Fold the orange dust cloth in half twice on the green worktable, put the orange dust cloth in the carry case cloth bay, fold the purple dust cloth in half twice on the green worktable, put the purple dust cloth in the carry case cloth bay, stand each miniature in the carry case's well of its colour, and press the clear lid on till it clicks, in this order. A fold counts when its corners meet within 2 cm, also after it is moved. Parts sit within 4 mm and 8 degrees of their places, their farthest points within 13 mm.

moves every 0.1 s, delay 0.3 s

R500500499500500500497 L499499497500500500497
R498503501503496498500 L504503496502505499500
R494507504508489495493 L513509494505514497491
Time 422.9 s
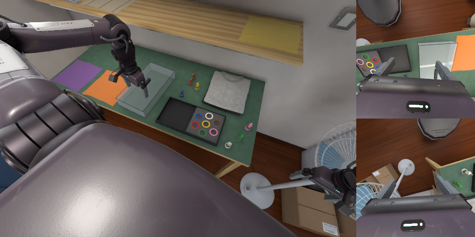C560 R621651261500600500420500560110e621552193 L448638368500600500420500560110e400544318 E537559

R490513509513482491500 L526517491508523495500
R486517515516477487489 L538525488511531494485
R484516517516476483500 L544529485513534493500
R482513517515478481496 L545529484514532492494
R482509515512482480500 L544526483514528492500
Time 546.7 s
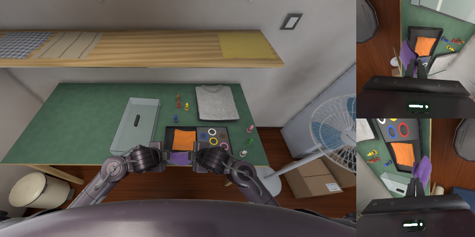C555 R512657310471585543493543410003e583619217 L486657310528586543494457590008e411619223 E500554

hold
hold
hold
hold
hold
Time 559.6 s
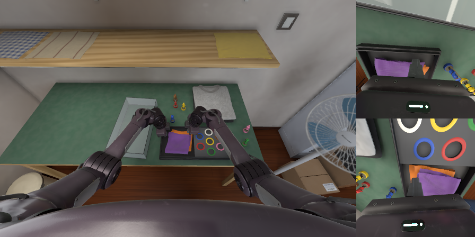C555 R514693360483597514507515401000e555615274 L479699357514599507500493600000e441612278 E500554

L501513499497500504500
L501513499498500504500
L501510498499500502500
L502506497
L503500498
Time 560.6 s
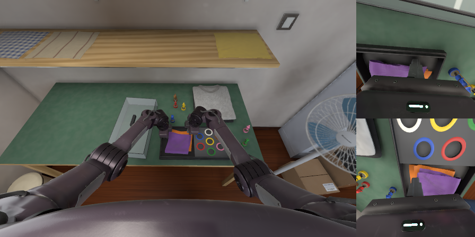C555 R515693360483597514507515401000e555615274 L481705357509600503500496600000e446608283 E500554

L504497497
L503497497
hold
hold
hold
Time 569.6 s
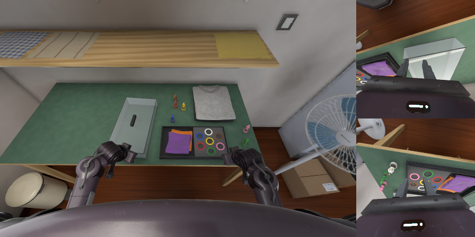C555 R564677314503591541402509485040e564619204 L437677316502594535406491531036e429622212 E500554

R522498477504521504500e481488482 L476498478505476497500
R517499483504515502500e483491487 L477498480505477497500
R509500491502509501500e492495493 L481499483505480497500
R502500497500503500503 L486499487504485498500
L492499493
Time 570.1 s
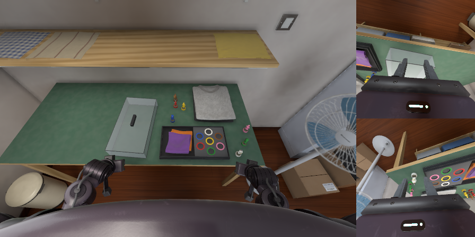C554 R578676300515589544405501530044e558611189 L424676304490590542401496484044e425612194 E500554

L498500498501498500503
L500500500
hold
hold
hold
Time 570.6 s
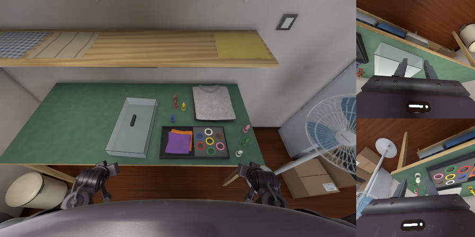C554 R579676299517588544406500535047e556610187 L419676300484588544406500466045e427608187 E500554

hold
hold
R501500500
R501500501 L501500500
hold
L501500500
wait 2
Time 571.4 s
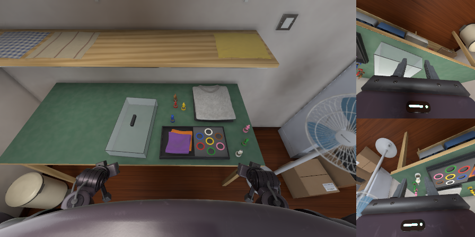C554 R579676299517588544406500535047e556610188 L419676300484588544406500466047e427608188 E500554

B501500499
B506502492
B515505479
B527507463
R498501504 B537509450
B544511441
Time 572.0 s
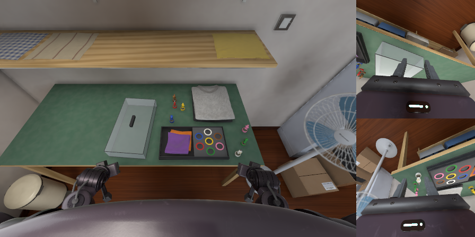C554 R579676300517588544406500535047e556610189 L419676301484588544406500466047e427608188 E500554

B549512434
B552511430
B551511431
B547511435
L502499499 B542510442
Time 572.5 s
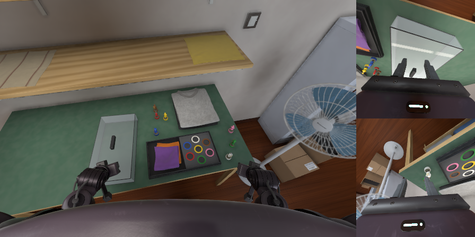C554 R579676300517588544406501535047e559610187 L419676300484588544406500466047e429608183 E500554

B535508452
B525506466
B514503480
hold
hold
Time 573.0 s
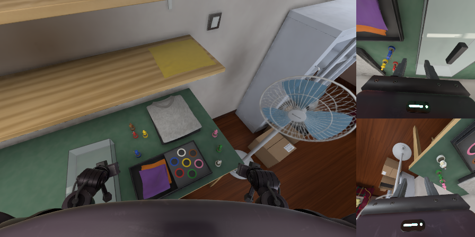C555 R579676298517588544406501535047e558610185 L419676299484589544406500466047e428608184 E500554

hold
hold
hold
hold
hold
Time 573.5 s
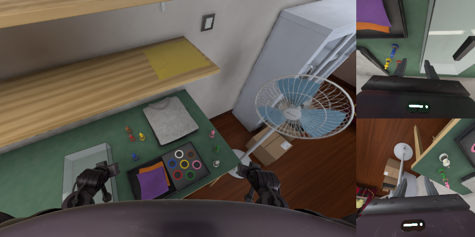C554 R579676300517588544406500535047e556610189 L419676301484588544406500466047e427608189 E500554

hold
hold
R491503502500496500500
R481506505499492500500
R472509509499488500500
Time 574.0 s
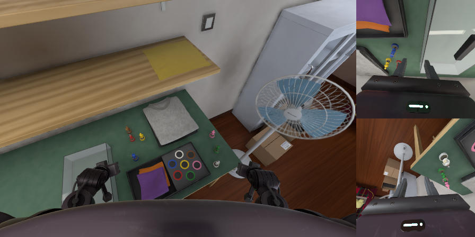C554 R579676299517588544406500535047e556610188 L419676300484588544406500466047e427608188 E500554

R465512511500484501500
R461512511500483501500
R462512510500484500500
R470509509501487500500
R479506506501490501500
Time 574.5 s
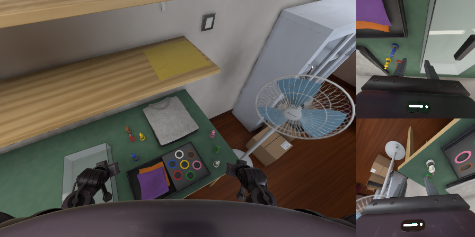C554 R565681304507589546401500515047e560612190 L419676300484588544406500466047e427608188 E500554

R489503503
R497501500
hold
hold
hold
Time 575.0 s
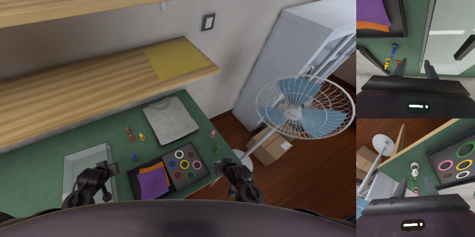C554 R553685307498588547400500497047e562615194 L419676300484588544406500466047e427608188 E500554

hold
R500510504
R500522508
R500528512
R499529513
R499524511
R500518508
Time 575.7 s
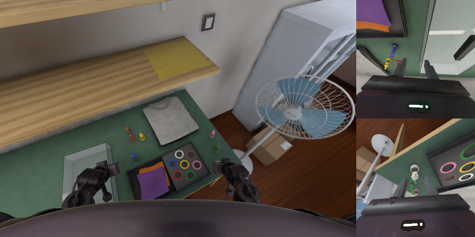C554 R553693311498588547400500497047e562617199 L419676300484588544406500466047e427608188 E500554

R501509504
hold
R500499499
R500500499500499500460
R500500499500499500460
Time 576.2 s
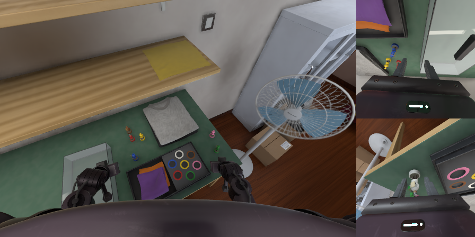C555 R552701315498588547400500497047e561620205 L419676300484588544406500466047e427608187 E500554

R501499499500500500460
R500499499
hold
R500500499501500500462
hold
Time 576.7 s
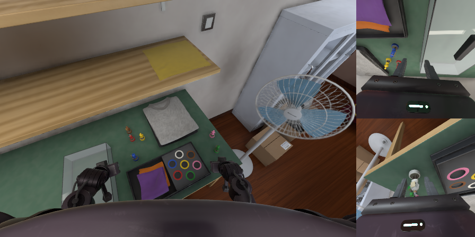C554 R552701315498588547400500496045e561620205 L419676300484588544406500466047e427608188 E500554

hold
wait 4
R500487500
R500473500
R500460499
R498454500500499500500
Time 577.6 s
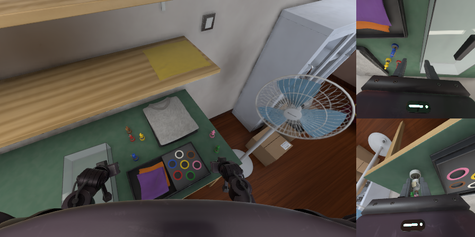C554 R552701315498588547400500496022e562620205 L419676300484588544406500466047e427608188 E500554

R487457503500495500500
R474466506500491500500
R462481510500488500500
R453494512500485500500
R449500513500484500500
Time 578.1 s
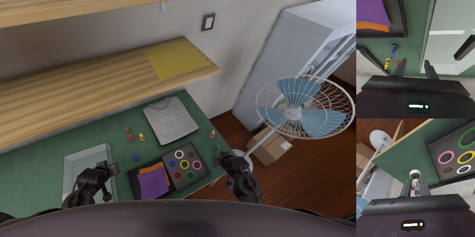C554 R550681315496588547400500493022e562618201 L419676300484588544406500466047e427608188 E500554

R448500513500485500500
R449499512500487500500
R450500511500487500500
R451502511500488501500
R455507510500490501500
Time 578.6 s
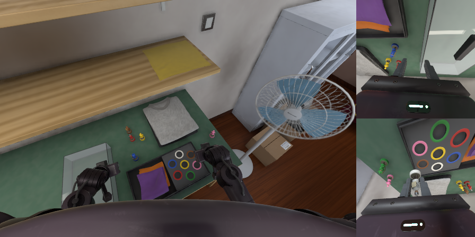C554 R524676322485588544406500467022e564623213 L419676300484588544406500466047e427608187 E500554

R471521506500494500500
R488533502
R498533499501499501500
R501525498
R502513498
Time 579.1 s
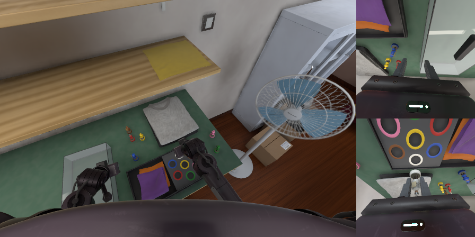C555 R501681327477589540414500449022e559627227 L419676300484588544406500466047e427608187 E500554

hold
hold
hold
hold
hold
hold
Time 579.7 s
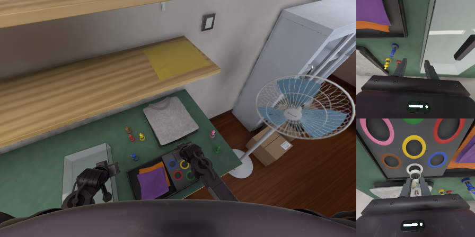C555 R500692328476588540414500448022e558627228 L419676300484588544406500466047e427608187 E500554

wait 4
R502505499
R502510499500500500519
R502511500
R501509500
hold
hold
hold
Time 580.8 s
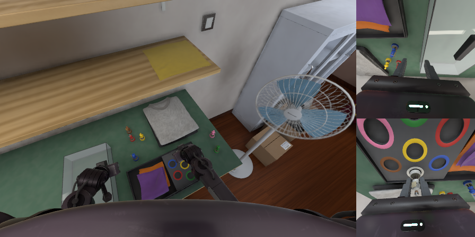C555 R500697328476588540414500449022e557627229 L419676300484588544406500466047e427608187 E500554

R501500499
hold
hold
hold
R500486499 L501500513500502500500
R501471499 L501501529500504500500
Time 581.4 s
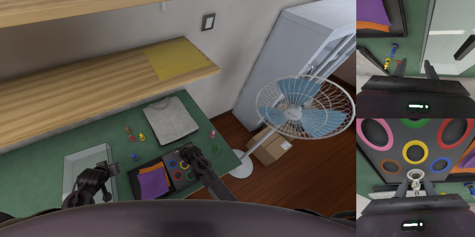C555 R500697328476588540414500449041e557627229 L419676300484588544406500466047e427608187 E500554

R507461497500502500500 L500501542500504500500
R516458494500503500500 L500502550500505500500
R531470488500506500500 L501501554500505500500
R545487483500509500500e510493468 L502501553500504500500
R552496481500512500500 L502501552501504500500
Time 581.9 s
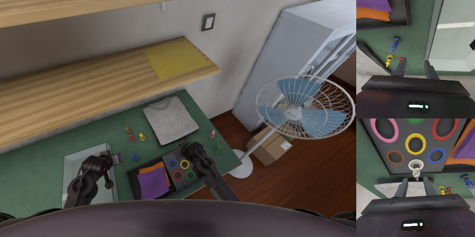C555 R502684327477588541413500450041e559627227 L419677314487588545404500471047e427615198 E500554

R553497480500513500503 L501502552501504500500
R553497480500514500500 L501506552500503500500
R552498481500515500500 L501511550500502500500
R552498482500516500500 L500513540501502500500
R552498481500518500500 L500512528
